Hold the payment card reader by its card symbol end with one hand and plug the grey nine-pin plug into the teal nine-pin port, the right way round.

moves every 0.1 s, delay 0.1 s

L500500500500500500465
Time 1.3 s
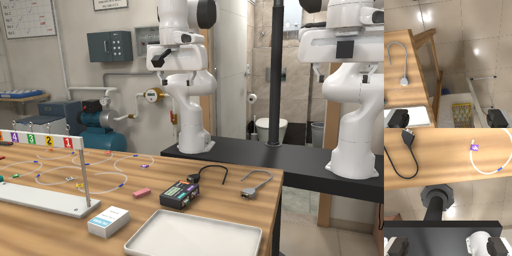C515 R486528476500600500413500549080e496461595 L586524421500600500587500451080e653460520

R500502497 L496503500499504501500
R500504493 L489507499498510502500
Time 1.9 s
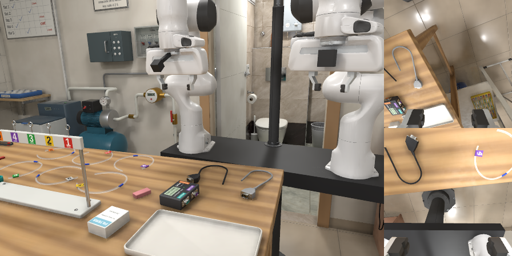C515 R487532469501600500412501548080e495462588 L575531420495600494565499424045e651460516

R501512479 L473519497492529503500
R501513479499500499500 L473520497492530502500
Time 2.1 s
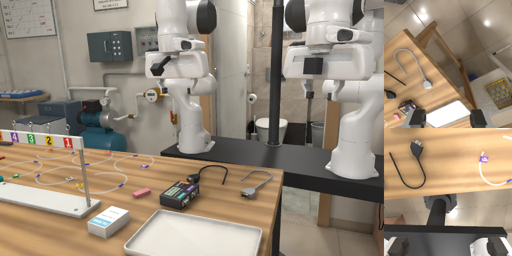C515 R487534464503600499412503548080e494463583 L569535419491599490546495411045e649460514

R501512480499499499500 L475520497491530501500
R501511480499499498500 L476519497490529501500
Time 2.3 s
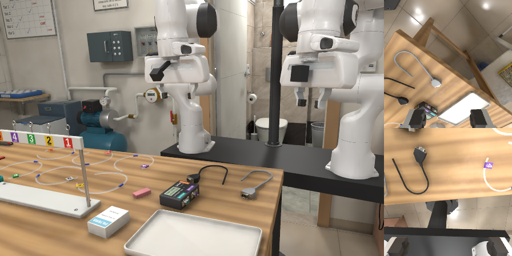C515 R487537460503600499412503547080e494464579 L564539418488598486524489404045e647461512

R501513480499500498500 L477518497490529501500
R501513479498500498500 L477519497490529500500
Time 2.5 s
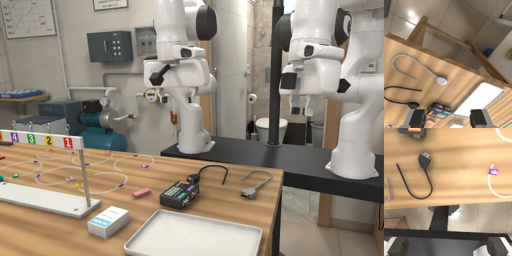C515 R487540455505600498412505547080e493466574 L559543417484597482502482402045e645461509

R501513479 L478518498489529499500
R501513480499499499500 L480518498488529499500
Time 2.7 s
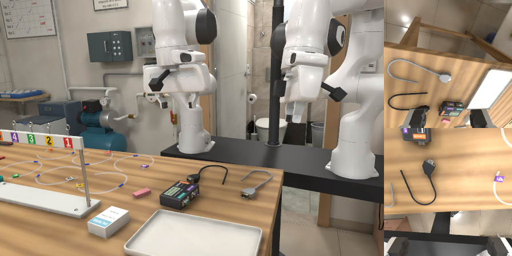C515 R487542451506600497412507547080e492468570 L554547417481596478479474406045e643462507

R501514481499499498500 L481517497488528498500
R500514480 L482517498487528497500
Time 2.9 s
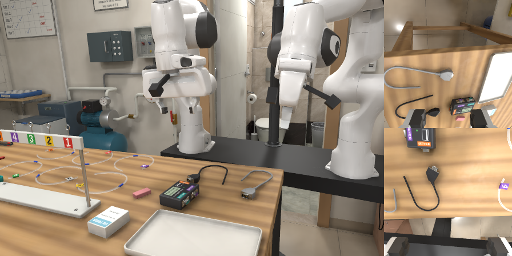C515 R488546446508600497412508546080e491470566 L549551416478594474459467415045e640462504

R500514480499499498500 L482516499487528497500
R502514481498499498500 L484517498487527496500
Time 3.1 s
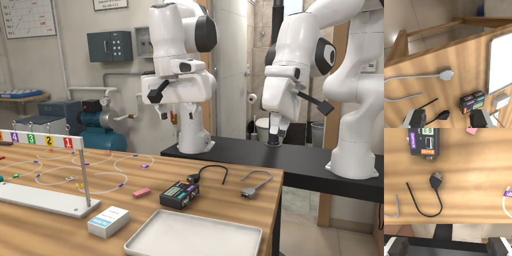C515 R488549442509600497411509545080e491473561 L545555416474592470440460430045e638463502

R501514481498500498500 L485517497486526495500
R501515481499500498500 L486516498486526495500
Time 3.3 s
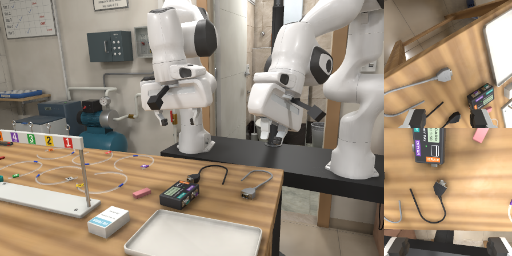C515 R488552438510599495412511545080e490475557 L542558415471589466426457449045e635464499

R501516481499499498500 L487515498486526495500
R500516482498499498500 L488514498485526494500
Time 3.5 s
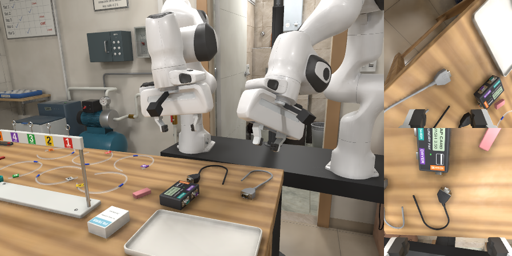C515 R488555433512599495411513544080e489479553 L539562415468587463415456470045e633466497

R500516483498499498500 L489514498484525493500
R501517483498499498500 L490514498484525493500
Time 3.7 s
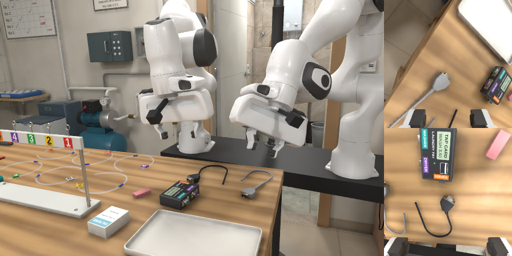C515 R488559430514599494411515544080e489482550 L536565414465584458409459493045e630467494

R501518484498499497500 L491514499484525493500
R501518485498499497500 L492513499483524492500
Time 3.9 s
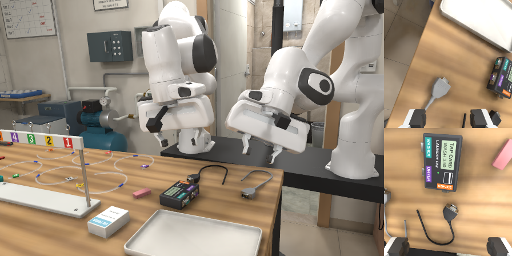C515 R489563426516599493411517543080e488485546 L534568414461581455408465516045e627469491

R500515488498500498500 L493511499486519493500
R501512492499500498500 L496509499490513494500
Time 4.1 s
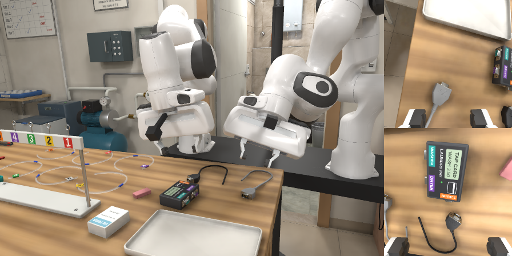C515 R489567423517598492411519542080e487488544 L533570414459578452410473534045e623471490

R501508495 L498506500492510496500
R500508495499500499500 L498506501493509496500
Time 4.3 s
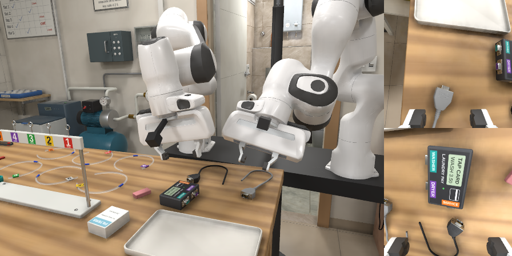C515 R489568422519598492411520542080e487489542 L532571414457576451412479543045e620472491

R500509496499499498500 L498506500493509496500
R500509496 L498507501493510495500
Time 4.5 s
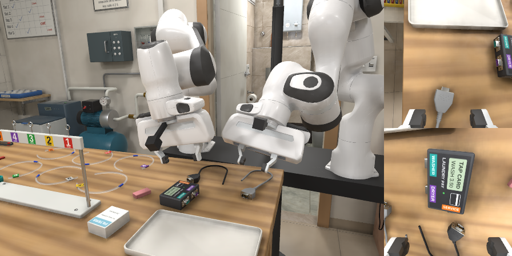C515 R489570421520598491412522541080e486491541 L532572414456574450415484550045e617473491

R499510496499500499500 L499508500492511494500
R501512496499500499500 L500508499490511494500
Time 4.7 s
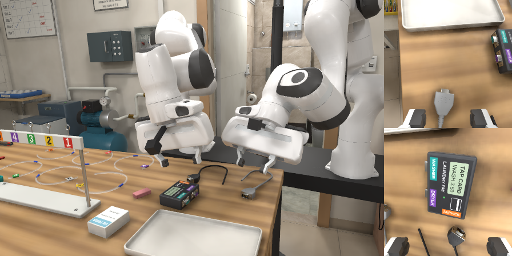C515 R489573420521597491412523541080e486492540 L531574414455573449419491558045e616474489

R500511497499500499500 L499509498492509496500
R500510499 L499512500496506497500
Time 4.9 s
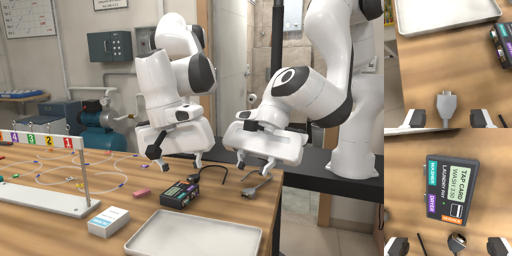C515 R489575419522597490412524541080e486493540 L531576414453571447423498564045e617475487

R500507500 L500511499
R501503500
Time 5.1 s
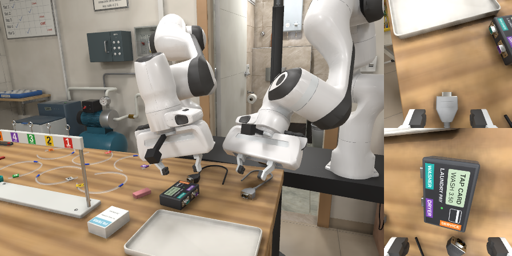C515 R489577419522597490412524541080e486494539 L531578413453571447425500566045e617476485

L500501500500500500500
hold
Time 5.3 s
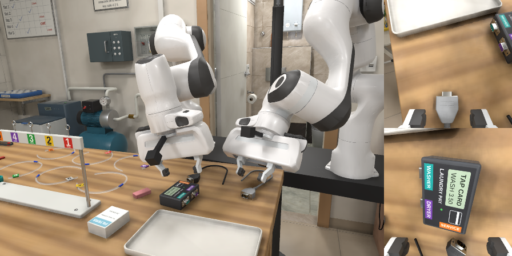C515 R489577419522597490412524541080e486494539 L531578413453571447425500566045e617476485

L500500500
hold
R502506499 L500506499
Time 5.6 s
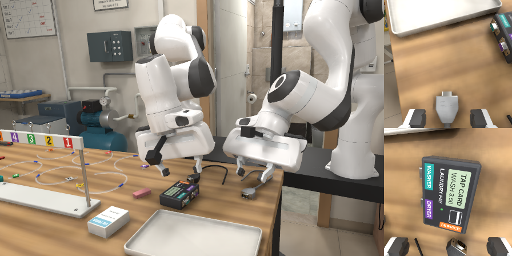C515 R489577419522597490412524541080e486494539 L531578413453571447425500566045e617476485

R504515498 L500515497500499500500
R506520497 L499520495
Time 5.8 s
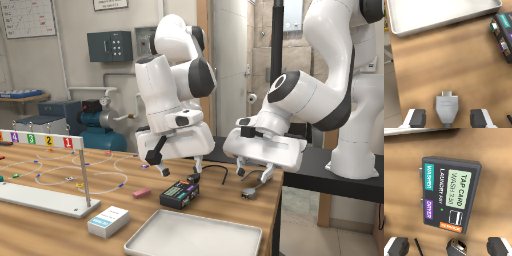C515 R490579419522597490412524541080e486495538 L531580413454571447425500566045e616477483

R505518498 L498518496500499500500
R504513498 L498514497
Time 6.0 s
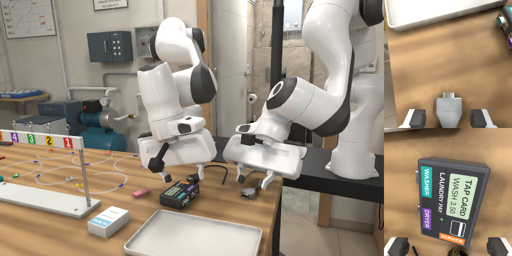C515 R491583418522597490412524541080e486497537 L530585412454571447424500565045e615479481

R502511499 L499511498
R501508500 L499507499
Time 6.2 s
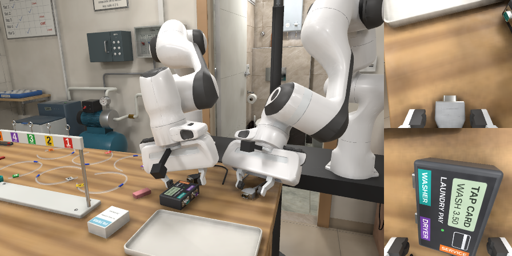C515 R492586418522597490412524541080e486498536 L530588411454571446424500565045e614481480

hold
hold
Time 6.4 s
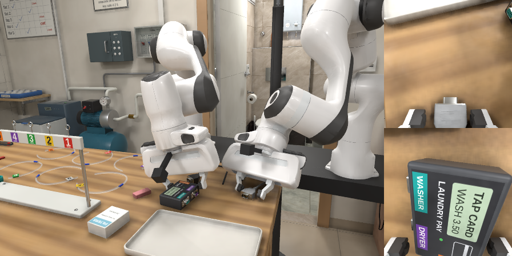C515 R492587418522597490412524541080e486498536 L530588411454571446424500565045e614481480

R500500500500500500460 L500502500500500500460
R500500500500499500460 L500502500500500500460
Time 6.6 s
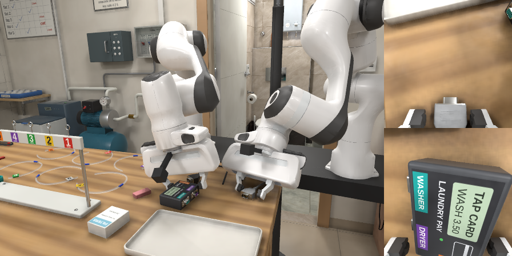C515 R492587418521597490412524541080e486498536 L530588411454571446424500565045e614481480

R500500500500500499460 L500502500500500500460
hold
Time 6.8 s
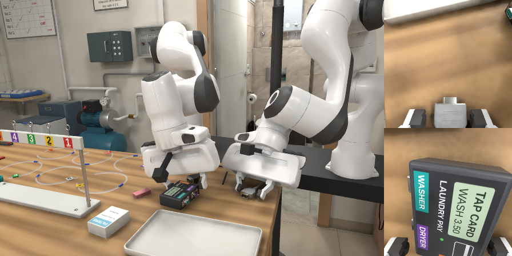C515 R492587418522597490412524540079e486498536 L530588411454570446424500565031e614481480

R500501500500500500460 L500502499500500500469
R500501500500499500460
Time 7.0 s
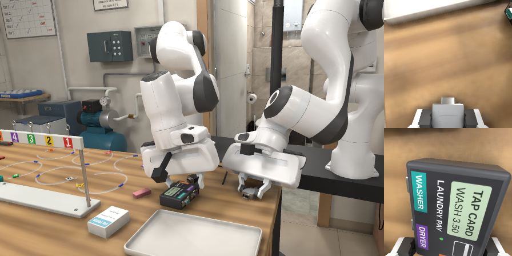C515 R492586418522597490412524541063e486498536 L530588411454570446424500565030e614481479

R500502500500500500490
R500502500500500500490
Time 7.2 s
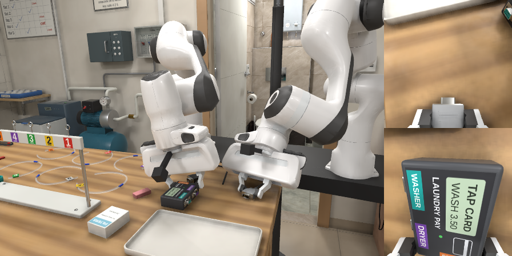C515 R492586418522597490412524540063e486498536 L530588411454570446424500565030e614481479

R500502500500500500490
hold
hold
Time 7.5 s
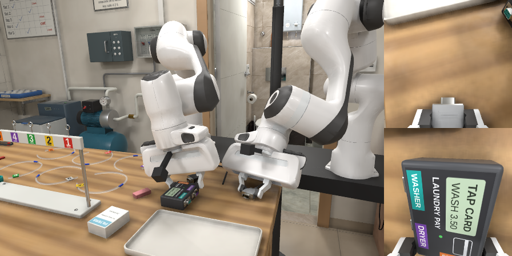C515 R492587418522597490412524540063e486498536 L530588411454570446424500565030e614481479

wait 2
R499494500
R498486500500497500500
R497483499500489500500
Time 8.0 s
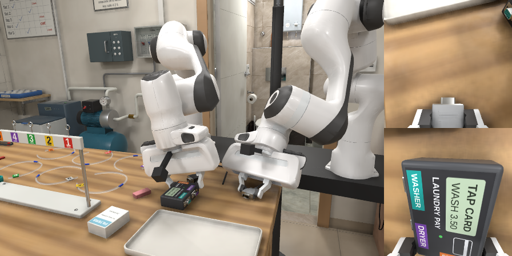C515 R492585418522597490411524540063e486497537 L530588411454570446424500565030e614481479

R496486499500480500500 L499501500
R494490499500474500500 L497494501500501499500
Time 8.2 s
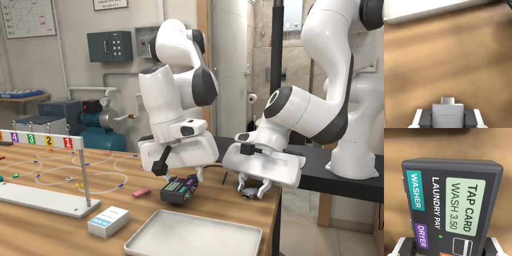C515 R491581418523597493407524529063e485498536 L530588411454570446424500565030e614481480

R492490499500473499500 L493486503
R492493500500473499500 L483481508500502500500e493497513
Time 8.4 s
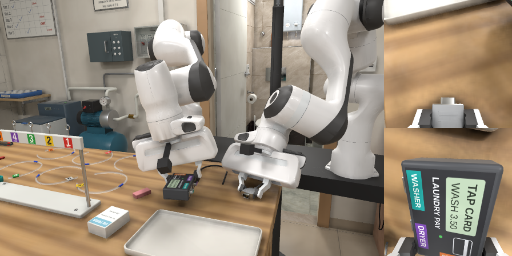C515 R490579418524597498403524509063e483501535 L529587411454571446424501565030e614480481

R492497500500472500500 L474485514500504500500e487501514
R492501499500472500500 L466494516500505500500e482507510
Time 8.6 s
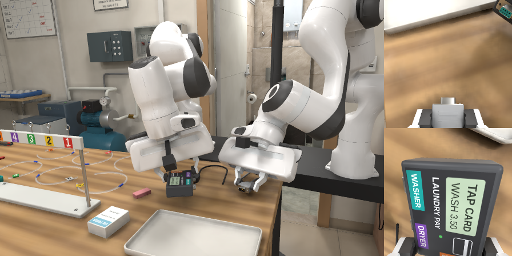C515 R488578418524597503404524488063e482504533 L525583414453571448426500567030e611480484

R492503499501473500500 L463503514500505500500e479513505
R492506499501473500500 L465510509500506501500e479518499
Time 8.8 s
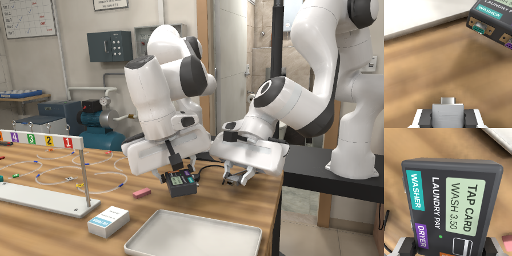C515 R486578417523597508409524467063e481509531 L517582417451571450428500570030e606483486

R493508499500473500500 L470512503500505501500e482520493
R495510499500475501500 L477510496500504500500e486518492
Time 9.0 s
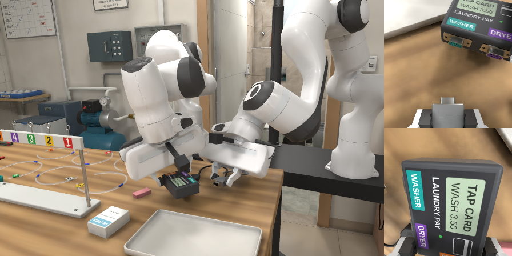C515 R484580417521597513418525448063e481514529 L509584419448571452432500573030e602487485

R497510500500480501500 L485507494e489514494
R498512500500488500500 L492501495e495508496
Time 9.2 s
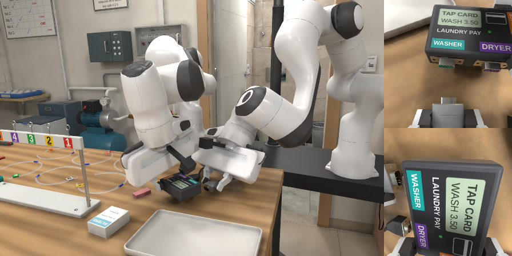C515 R483582417518597516429524434063e482519527 L505587418448571453434500575030e599490484

R499513500500495500500 Le499503498
R499510500 L499499500
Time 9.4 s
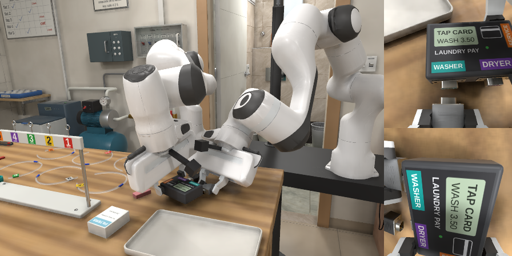C515 R483585417517597518434524429063e482521527 L504587417447571453434500575030e599491484

R500505500
hold
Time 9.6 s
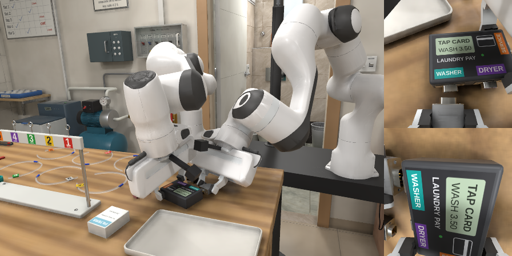C515 R483586417516597518435524428063e482521527 L504587417447571453434500575030e598491484

R500502500
hold
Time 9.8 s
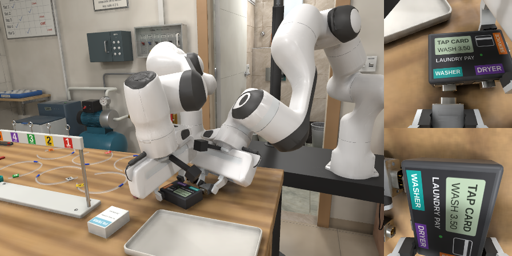C515 R482587417516597517434524428063e482521527 L504587417447571453433500575030e598491484

hold
L498500500501496500500
L496499500501492501500e482505527
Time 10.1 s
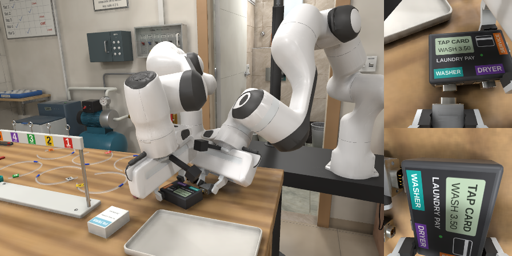C515 R482587417516597517434524428063e482520527 L504587417448571453433500574030e597492486

L495497500500494501500e487503521
L497497497e496500508
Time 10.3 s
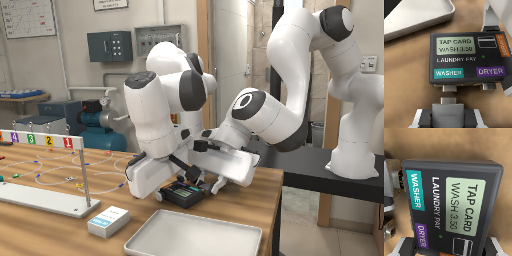C515 R482587417516597517434524428063e482521527 L503587417450571451429498570030e593493491

L498499497
R501502502 L496499499
